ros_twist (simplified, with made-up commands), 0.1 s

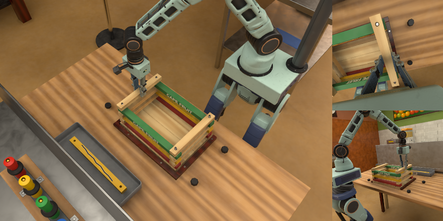R 427 -298 165, 0 0 -100, -1 -100 0, 27. Base. Camera 940 347 1154, -42 -40 -81, -68 73 -1

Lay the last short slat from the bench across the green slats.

twist: {linear: {x: 0.001, y: 0.000, z: -0.031}, angular: {x: 0.00, y: 0.00, z: 0.00}}
gripper: {position: 0.000}
cmd_vel: {linear: {x: 0.000, y: 0.000}, angular: {z: 0.00}}
